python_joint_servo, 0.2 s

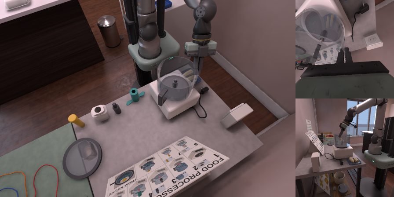R joints 4 -6 12 122 -23 42 49, 469 7 243, 42 -22 -88, 43 90 -2, 4. Torso joints 415. Base. Camera 735 -347 747, -45 19 -87, 48 88 -6
arm.servo_j([0.063, -0.101, 0.217, 2.135, -0.409, 0.736, 0.854])
arm.gripper.move(0.004)
torso.move(0.415)
base.move(0.000, 0.000, 0.000)

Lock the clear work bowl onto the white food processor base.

arm.servo_j([0.074, -0.040, 0.251, 2.075, -0.498, 0.818, 1.068])
arm.gripper.move(0.000)
